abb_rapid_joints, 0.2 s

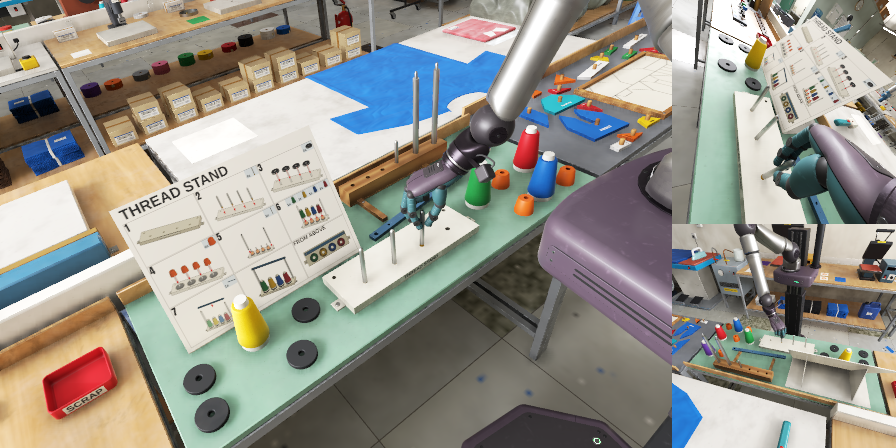R joints 23 63 22 112 -77 -19 5, 455 101 89, -1 6 -100, 51 86 4, 5, tips 14 36 124, 24 55 125, 6 57 125, -10 42 57, -22 41 52. Torso joints 845. Base. Camera -110 528 690, 71 -29 -64, -46 -88 -11
MoveAbsJ [23.1,63.3,22.3,112.5,-76.9,-19.0,4.8], vmax, fine, tool0;
g_MoveTo 5.0;
Set_thumb [14.4,35.8,124.3];
Set_index [23.6,54.7,125.2];
Set_middle [6.3,57.0,124.9];
Set_ring [-10.3,42.3,57.2];
Set_little [-21.6,40.9,52.1];
Set_torso [844.9];
Set_base [0.0,0.0,0.0];

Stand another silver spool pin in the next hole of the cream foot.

MoveAbsJ [23.1,63.3,22.3,112.5,-76.8,-19.1,4.6], vmax, fine, tool0;
g_MoveTo 31.3;
Set_thumb [15.4,23.2,124.4];
Set_index [24.6,71.2,125.1];
Set_middle [6.3,71.0,124.9];
Set_ring [-10.3,41.3,61.2];
Set_little [-21.6,39.9,55.1];
Set_base [0.0,0.1,0.0];
